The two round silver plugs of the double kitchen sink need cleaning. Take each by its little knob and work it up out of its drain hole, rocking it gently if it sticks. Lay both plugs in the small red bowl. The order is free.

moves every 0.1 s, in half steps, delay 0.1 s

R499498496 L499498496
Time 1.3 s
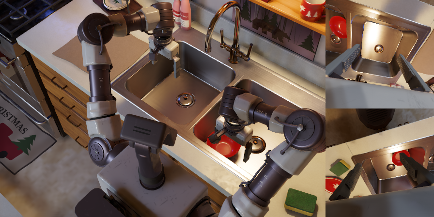C552 R537807442500600500425500567104e572715394 L482802531500600500425500567104e433718494

R499504496 L499504496
R499518496e501520504 L499516496e507520502
R501536498e501538504 L501534498e507538502
R501552498e503554503 L501552498e507552502
R501558498e503558505 L501558498e505556505
R499554496e501554504 L499552496e505554503
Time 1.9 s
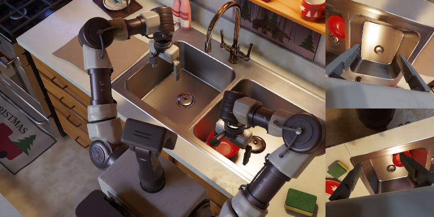C552 R537813442500600500425500567104e572721395 L482808531500600500425500567104e433723494

R499550496e501552502 L499548496e505552503
R499544496e500550500 L499544496e504550501
R499536496e499546496 L501536496e508546498
R501520498e497528497
L501504496
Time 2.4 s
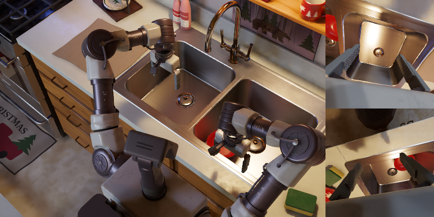C552 R536826442500600500425500567104e572734394 L482820531500600500425500567104e433736494

hold
R499500496
L499500498
hold
R502502501500500500460 L494500500503500497460
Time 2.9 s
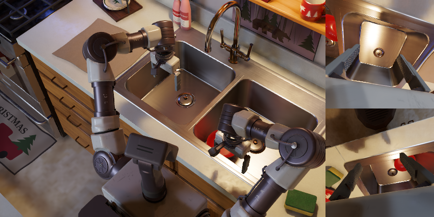C552 R537826442500600500425500567104e572734394 L482820531500600500425500567104e433736494

R506508509500500500460 L478504502509498494460
R514518521500502500460 L456510508515498488460
R519528534502502499460 L436516515522496482460
R529536546502506499460 L424518518527496476460
R533544553501508498465 L423518521530494473465
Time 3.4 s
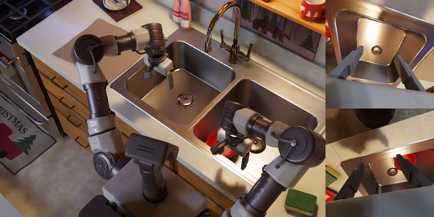C552 R540830447500600500426500567076e573738399 L473823534509599511424500565076e412742493

R536548557501512498500 L427520520530494473500
R538552558503514497500 L431522522532494473500e365608476
R537546552503514497500 L441522520529496476500e388610474
R527532538503512497500 L460518515520498482500e426588480
R517520524501508498500 L476514511514500490500e458566491
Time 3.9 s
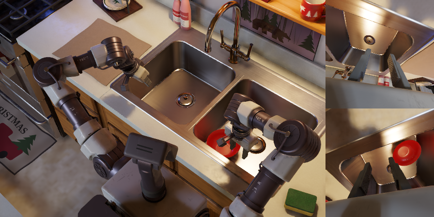C552 R548841460502600501433501574046e572746409 L457828539529590534422502562046e382765488

R515516517502508499500 L482512509511498493500e472558495
R512514515502506499500 L484512509511498493500e474564497
R510514516502508499500 L482512509511498493500e475554490
R511516518501508498500 L485516512511500493500e478546489
R520526530501512498500 L500540523505506497500e499562511
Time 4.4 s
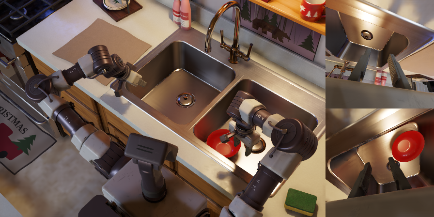C552 R550845464502600501437500578046e572749411 L454831542534585541422502562046e377777486

R530536544503518497500 L518568535502510501500e527604540
R528536542501516498500e492528525 L525572533497510505500e542604549
R518524530501512498500e490524523 L525548522498508507500e540570541
R510512516501506498500e492514515 L521518509498506507500e535532532
R508506508502506499500 L516510500498504507500e537522531
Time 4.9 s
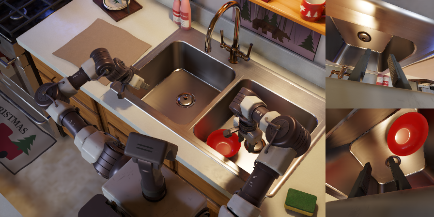C552 R556852473504600501446501584046e570755417 L457843549536584539425501567046e380794492

R508508508502506499500 L517514502495504505500e534520528
R507510512502506499500 L520518505495504505500e534514526
R508512514501506498500 L520518507495504505500e529502523
R510510514 L518516506495504505500e531500523
R512512513502506499500 L522518506496504507500e536500526
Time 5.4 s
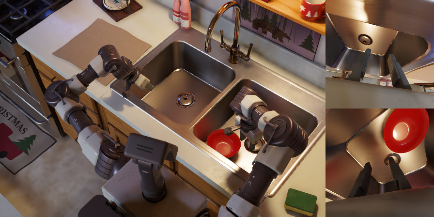C552 R558855477505600502451501587046e568758420 L462848551533588535428500570046e389797498

R517518524502510499500 L540530510490508511500e560496540
R524528537501516498500 L558542516488510516500e586488551
R532536549501518498500 L574552522483514521500e615484558
R536540557503520497500 L583558525481514524500e640484560
R538542556503518497500 L589560524481516524500
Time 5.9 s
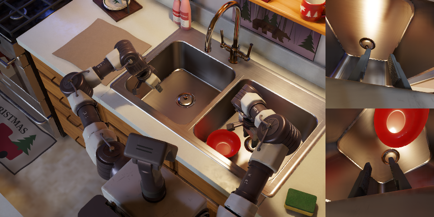C552 R562860483506600502459501591046e565763425 L471855554527593525433499574046e403795507

R535540555503516497500 L595560522481514524500e672476541
R531538548501510498500 L591556521483514521500e678468525
R525536539 L583546523486512518500e681470510
R517530526 L565536518491508513500e658490493
R508524514 L551528511494506510500e633498487
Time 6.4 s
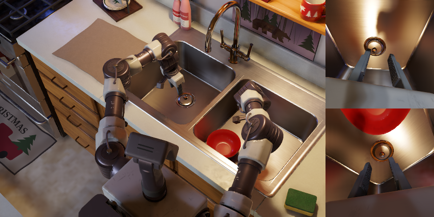C552 R571870497508600502469501595046e554779436 L494870561510599507443500582046e448789514

R503516505 L531518506e590504486
L515506500
hold
hold
R498500494
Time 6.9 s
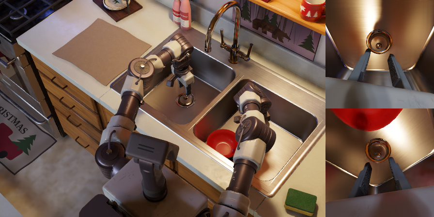C552 R572873499508600502468500595046e552782437 L500873563507600505445500583046e458789513

hold
hold
R500498492 L500498494
R499498488 L499496490
L499496490
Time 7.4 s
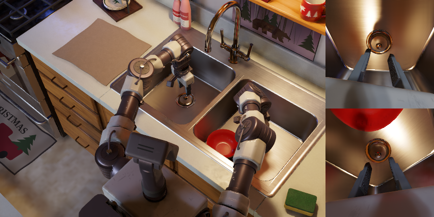C552 R572873499508600502468500595046e553782437 L500873563507600505445500583046e458789513

R500498492
hold
hold
hold
R498512494 L500512494
R498528492500500500488 L500526494500502500488e515514496
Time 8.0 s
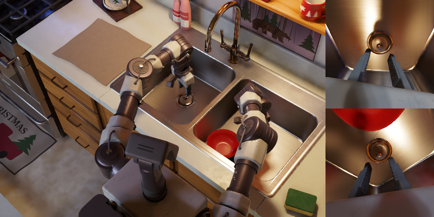C552 R572873498508600502469500595046e554781437 L500873562507600505445500583046e457789513

R498546492 L500544494e518524497
R500552494 L503550495e520528497
R500548494502500499500 L503550495
R500542494 L501540496
R498528494 L500528494
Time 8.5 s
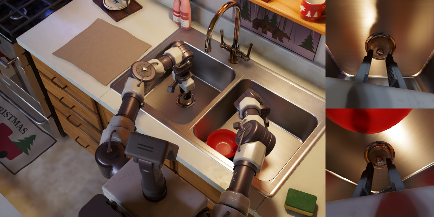C552 R572883498508600502468500595034e553788437 L500883562507600505446500584034e459793512

R499520496 L498518494
R499510496 L498510494
hold
hold
hold
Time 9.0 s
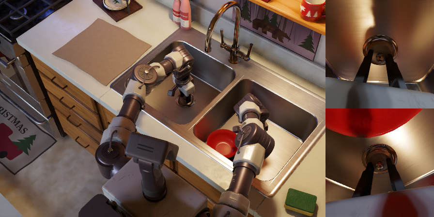C552 R572888498508600503468500595034e553792438 L500888562507600505446500584034e460796512

R498498494
hold
hold
L497496497
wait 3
R500498494500500500466 L498498494500500500466
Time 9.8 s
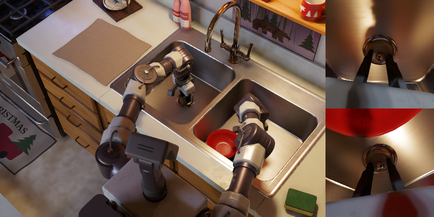C552 R572888498508600503468500595034e553792438 L500888562507600505446500584034e460796512

hold
hold
hold
hold
hold
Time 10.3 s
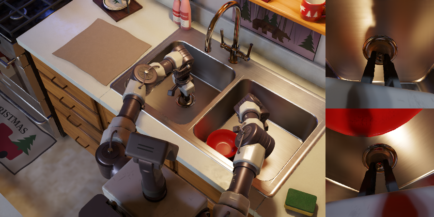C552 R572888498508600503468500595020e553792438 L500888562507600505446500584019e460796512

R498496494 L498496494
R498488494 L498486494
R499476496 L497474495
R499456496 L495452489
R497438495501500502500 L490432480
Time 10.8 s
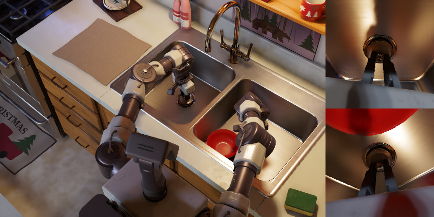C552 R572885498508600503468500595019e553790437 L500885562508600505446500584019e459795513

R486416493502500506500 L488408470499502502500e470440504
R468406490502500508500 L481394460497506505500e468420498
R438414486501500512500 L477386454498508507500e475406492
R414434482502500514500 L477384452496510507500e479404485
R394464477502500516500 L475384455496510507500e488402478
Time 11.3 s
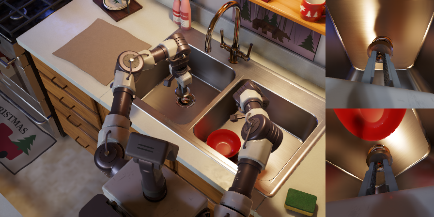C552 R564867497503600504469497595019e556776434 L497863555505600504449499586019e449779513

R389488474502500514500 L478386458495510505500e495408474
R400506473501500510500 L481394461497506505500e497418474
R417514477 L485408467497504505500e501432473
R437516482501500504500 L488428472e504444476
R454514483 L492448479499502502500e506462482
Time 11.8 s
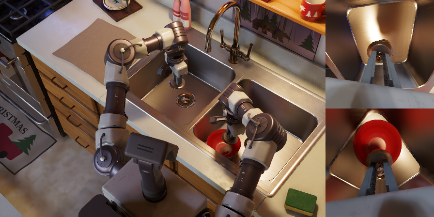C552 R542866492496600505469494595019e559771432 L492839547502600502454499589019e445759508

R477508490 L496470486
hold
hold
R499498496
hold
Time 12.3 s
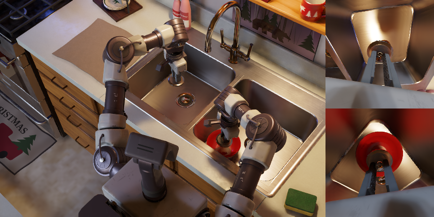C552 R537868491494600505469493595019e559772432 L491834545501600501454499589019e444753505

L499498496
R501504498
R501520498 L499498496
R499538498
R499552496
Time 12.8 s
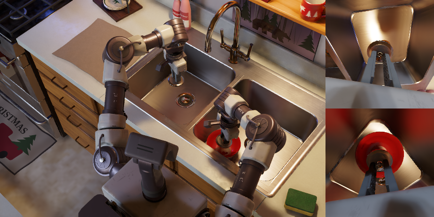C552 R537871491494600505469493595019e559775433 L491834545501600501454499589019e444753505

R499556496
R501548496
R501536498
R501524496
R499516496
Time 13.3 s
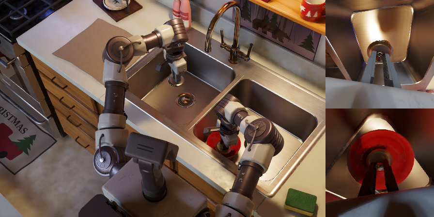C552 R537881491494600505469493595019e559781434 L491834545501600501454499589019e444753505

hold
R499500498500500500517
hold
hold
hold
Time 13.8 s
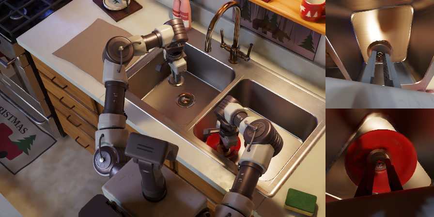C552 R537883491494600505469493595036e558783434 L491834545501600501454499589019e444753505

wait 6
R499496498
hold
hold
hold
R501480496 L506498478
R506458492 L517500454
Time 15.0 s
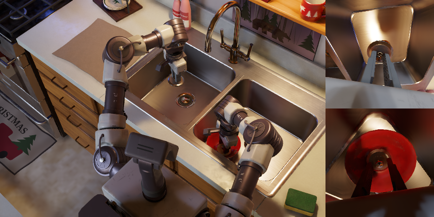C552 R537883491494600505469493595036e558782435 L491834545501600501454499589019e444753505

R520430482 L532498425500502500500e498488494
R535414468500500500540 L543496406e509478487
R550408454500500500540 L557494396499504502500e527478486
R564412444500500500540 L567492393497504503500e546482488
R572418437500500500540 L574490399497506503500e565486487
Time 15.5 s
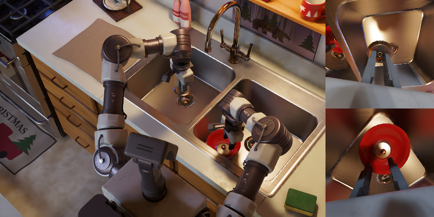C552 R543868487495600506469493595046e565771428 L499834529500600502455499589019e444750503

R574424435500500500540 L582492405497508505500e578488481
R573422433500500500540 L588496412497510505500e596484470
R573420433498500501532 L594500419495510505500e608484461
R570416438 L595512429495512505500e613494457
R567414441 L594526435496512507500
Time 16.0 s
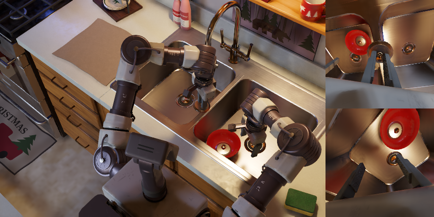C552 R560849472495600506469492595090e578757411 L518833508496600499461499592019e462745497

R560420447 L591550445497510505500
R554430453 L582570451497508505500
R540448462 L565590464
R528464474 L547600475500504500500
R512480484 L527600486
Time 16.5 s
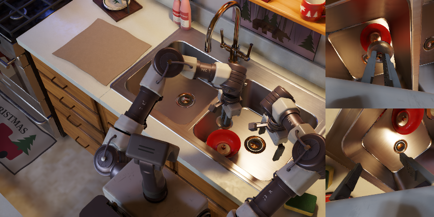C552 R574832460494600506469493595104e583746396 L539846495491600497468500595019e487753490

L514592492
L505572497
R498500499 L499552498
L498528499
hold
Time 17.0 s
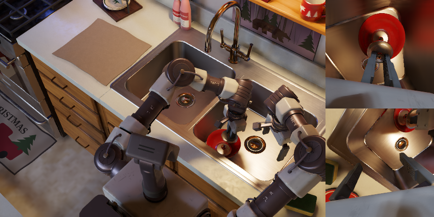C552 R576829459495600505469493595104e583745394 L543867493491600497469500595019e493768492

hold
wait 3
R496500501 L497498503
hold
hold
L498500499
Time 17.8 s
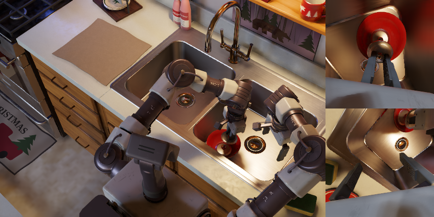C552 R575830459495600505469493595104e583745394 L543867494492600497469500595019e493768492

R498498499
hold
L497504497
L497520495
L495534495
L495542495
L497536497
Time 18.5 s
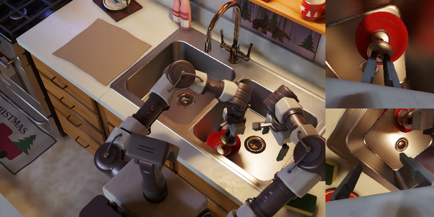C552 R575830459495600505469493595104e583745394 L542872493491600497469500595019e494772493

L497530497
L498518499
L498508499
L498500499500500500517
hold
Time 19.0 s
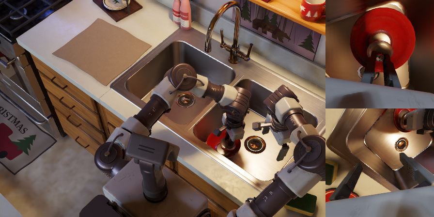C552 R575830459495600505469493595104e583745394 L542877493491600497469500595019e495775494

hold
hold
hold
hold
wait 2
L498484499
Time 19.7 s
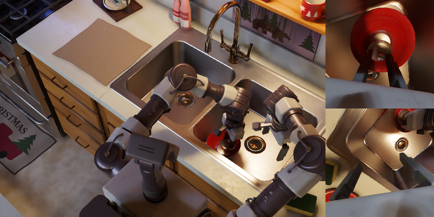C552 R575830459495600505469493595104e583745394 L542877493491600497469500595036e495775493

L498464501
L495434503
L489414507e483440492
L485398512
L478392518
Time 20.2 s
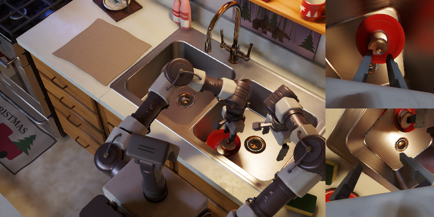C552 R575830459495600505469493595104e583745394 L541865494492600497469500595036e492768493

L470392527
L463396533500500500540
L455404541500500500540
L450412544500500500540
L448428545500500500540e462456496
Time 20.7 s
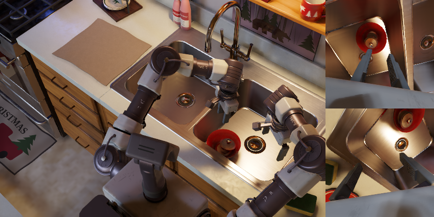C552 R575830459494600505469493595104e583745394 L534841502492600498469500595044e482752493

L451442542501500502540
L461458533501500502540
L471470524501500502538
L483484513
L491492505500500500500
